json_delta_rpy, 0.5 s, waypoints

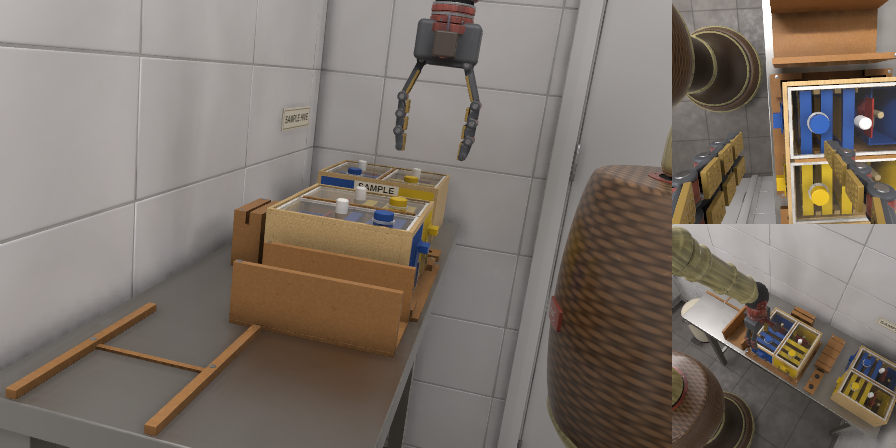R 382 -201 249, 2 1 -100, 99 -11 1, 83. Base. Camera 384 802 349, 13 -96 -24, -98 -15 11

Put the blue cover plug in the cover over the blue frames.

{"arm": {"position": {"x": -19.6, "y": 2.1, "z": 7.0}, "rotation": {"roll": 0.0, "pitch": 0.9, "yaw": 0.0}, "grip": 1.00}}
